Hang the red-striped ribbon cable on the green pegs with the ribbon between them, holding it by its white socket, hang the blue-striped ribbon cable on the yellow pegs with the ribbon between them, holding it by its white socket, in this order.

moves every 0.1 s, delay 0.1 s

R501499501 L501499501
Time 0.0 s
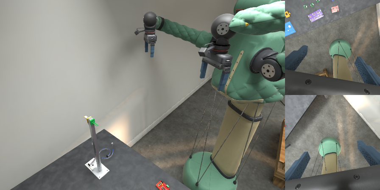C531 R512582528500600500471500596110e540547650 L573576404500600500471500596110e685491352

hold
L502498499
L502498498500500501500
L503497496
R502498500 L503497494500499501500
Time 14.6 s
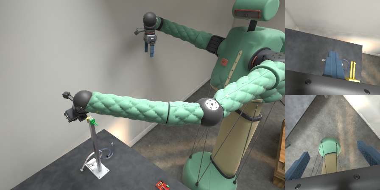C531 R512582528500600500471500596110e540546650 L416633413450576541564500577000e571597385

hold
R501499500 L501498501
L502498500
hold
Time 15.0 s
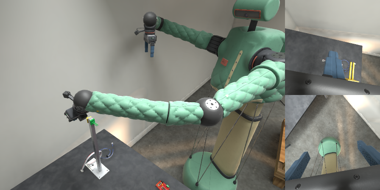C531 R512583528500600500471500596110e540547650 L415633414450577541564500577000e571597386

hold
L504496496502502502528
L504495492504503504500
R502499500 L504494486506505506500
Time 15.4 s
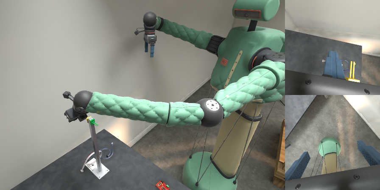C531 R512583528500600500471500596110e540546650 L416632412449574544565500576000e572598384

L504492484508507508500
L504492482509508509500
L504492482509508509500
L504493485507507507500
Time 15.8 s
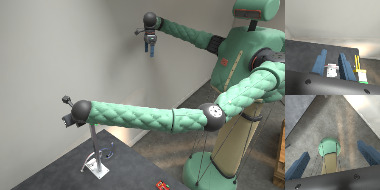C531 R512583528500600500471500596110e540547650 L417630405447562558573499568028e574603384

L504495490506503504500
L503495495510494494500
L503496498515485484500
L503496500521477475500
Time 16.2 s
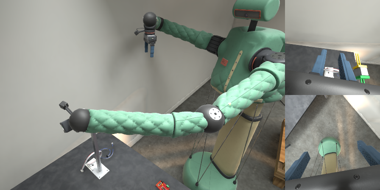C531 R512583528500600500471500596110e540547650 L417629403447557563568484572028e574604384

L503498499525472470500e487489516
L503498499528469467500
L502496498529468465500
L503498499531467464500
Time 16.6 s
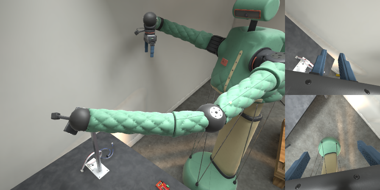C531 R512583528500600500471500596110e540547650 L417629402447558562515434574028e574602383

L502498500531467464500
L503499499531467464500e486491518
L503497500530467464500
L503497498530467464500
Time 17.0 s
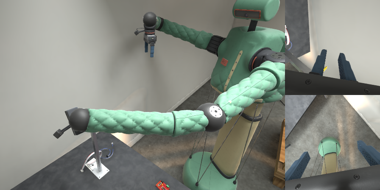C531 R512583528500600500471500596110e540547650 L417629403447557563455418537028e574602383

L503497499531467464500
L503498499530467464500
L503498499529468465500e487491518
L503497499526471469500
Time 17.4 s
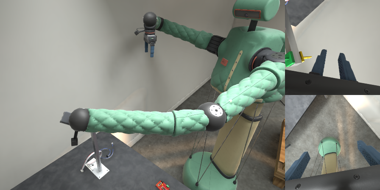C531 R512583528500600500471500596110e540547650 L417629403447558562415458467028e574600382

L503497499523474473500
L503498500517481480500
L503498500512487486500
L502498500507493493500
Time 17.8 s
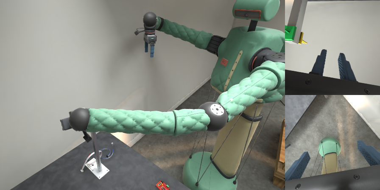C531 R512583528500600500471500596110e540547650 L417629403447558562423497437028e574599382

hold
hold
L503497499
L503497499500500500500
R502500499 L503499499
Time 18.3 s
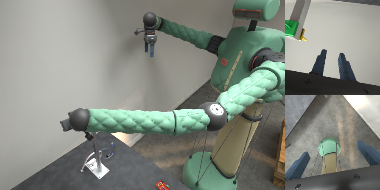C531 R512583528500600500471500596110e540547650 L417629403447557562424500435028e574599382

R502503499e495507494 L503502500e485498520
R502506499e495511494 L503506499e486502520
R502510499e495515493 L502509499e486508520
R502513499e495517493 L502513499e485512521
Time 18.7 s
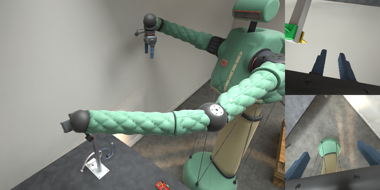C531 R512586528500600500471500596110e540550650 L417632403447557562424500435028e574601382

R501516499e495521494 L502516499e486516521
R501518499e495523494 L503518499e486518520
R502523499e495526494 L503522500e486521521
R503525499e495527494 L503525499e486522521
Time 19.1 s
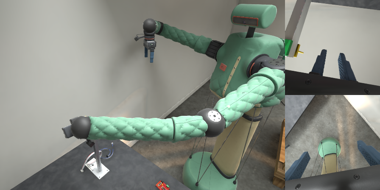C531 R512595528500600500471500596110e540558650 L417641403447557562424500435028e574610382

R502524499e495527494 L503524500e486522521
R502523499e495526494 L503522499e486521521
R502521499e495525494 L503519499e486519521
R502517499e495522494 L503516499e486516520
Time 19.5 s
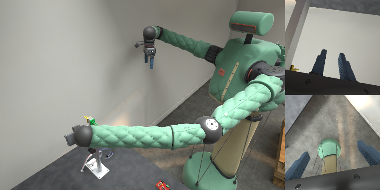C531 R512605528500600500471500596110e540568650 L417651403447557563424500435028e574620382

R502518499e495522494 L503518500e486517520
R502517499e495521494 L502517500e486517520
R502519499e495523494 L502519499e486519520
R501521499e495525494 L502520499e486520520
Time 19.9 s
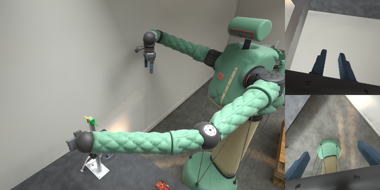C531 R512613528500600500471500596110e540576650 L417660403447557562424500435028e574628382

R501521499e495525494 L503521499e487520520
R502518499e495522494 L503517500e487517519
R502515499e496521494 L503515500e487516519
R502518499e496523494 L503517500e487517519
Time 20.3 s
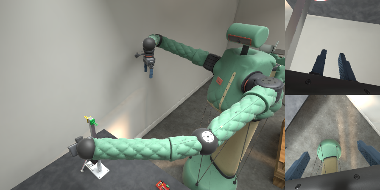C531 R512621528500600500471500596110e540583650 L417668403447557563424500435028e574635382

R502519499e496524495 L503519499e487519519
R502520499e496524495 L502520499e487520519
R501521499e496525494 L502520500e487521519
R501522499e495526495 L502521500e487522519
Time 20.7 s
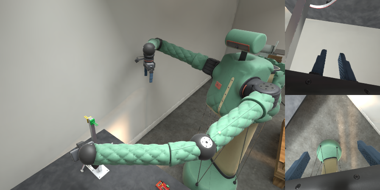C531 R512631528500600500471500596110e540594650 L417677403447557562424500435028e574646382

R502522499e495526495 L503521499e488521519
R502517499e496522495 L503517499e488517518
R502517499e496522495 L503517500e488517518
R502518499e496522495 L502517500e487518519
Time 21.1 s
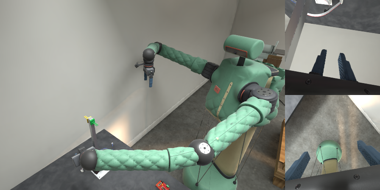C531 R512640528500600500471500596110e540603650 L417686403447557562424500435028e574654382

R502519500e496523495 L502518500e487519519
R501519500e496524495 L502518499e488519518
R501520499e496525495 L502520499e488520517
R502521499e495525494 L502520500e489521517
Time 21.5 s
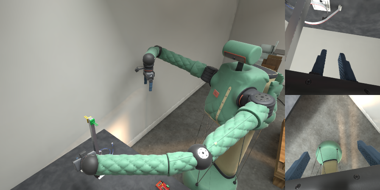C531 R512649528500600500471500596110e540612650 L417695402447557562424500435028e573663383

R502521499e496525495 L503520500e489521517
R502520499e496524495 L503520500e489520517
R502520499e496524495 L503520499e489520518
R501518499e496523495 L502518499e488519518
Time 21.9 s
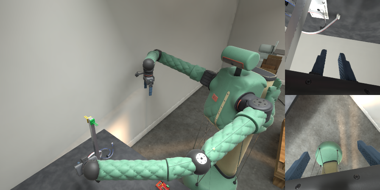C531 R512657528500600500471500596110e540619650 L417703403447557562424500435028e573670383

R501519499e496524495 L502518500e488520517
R502521499e496526495 L502520500e489522517
R502522499e496526495 L502521500e489522517
R501521499e496525495 L502521499e489522517
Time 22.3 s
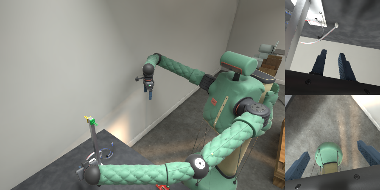C531 R512666528500600500471500596110e540628650 L417712403447557562424500435028e573679383

R501521500e496526495 L502521499e489522516
R501521500e496526496 L503521500e490522516
R502519499e496524496 L503519500e490520516
R502517499e496521495 L502517500e489518516
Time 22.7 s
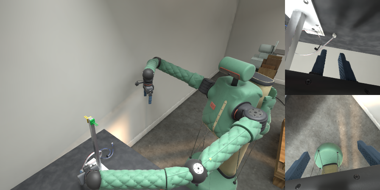C531 R512675528500600500471500596110e540637650 L417722403447557563424500435028e573689383

R502515499e497521495 L502515500e489518515
R501511499e497519495 L502510500e490515515
R501508499e496514495 L502507499e490510515
R501504499e496509495 L502503499e491505516
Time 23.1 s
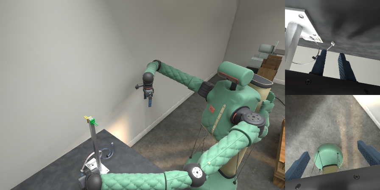C531 R512682528500600500471500596110e540646650 L417728403447557562424500435028e573697383

R502501500
L503499500
hold
hold
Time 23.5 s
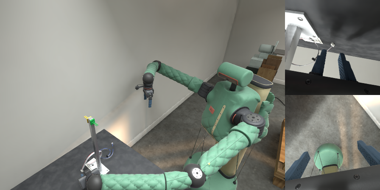C531 R512682528500600500471500596110e540647650 L417729402447557562424500435028e573698383

hold
R501499499 L498501505500499500500
L493503510500498500500
L488506518500496500500
L485508521500495500500
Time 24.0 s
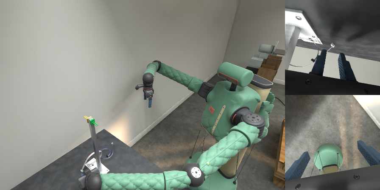C531 R512683528500600500471500596110e540647650 L414730405446557561425500434028e571698387

L487508519499496500500
L490507515
L494506510
L496507509500499501500
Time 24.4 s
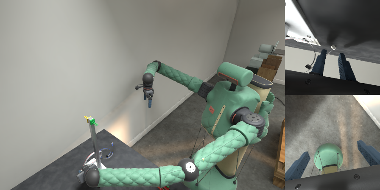C531 R512683528500600500471500596110e540647649 L408734412443558559428500431028e566699395

L496506507
L497505506
L500502504
hold
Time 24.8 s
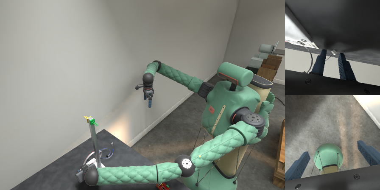C531 R512683528500600500471500596110e540647650 L406737415443557558429500430028e564699400

L504498500500500500500
hold
hold
L504497500500500500507
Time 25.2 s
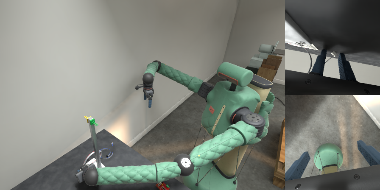C531 R512683528500600500471500596110e540647649 L405738416443557559428500430028e564699400

hold
hold
hold
hold
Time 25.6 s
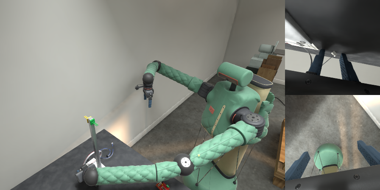C531 R512683528500600500471500596110e540647649 L406738416443558559428500430035e563699400

L503498501
L502497502
L502497502
L502497501
hold
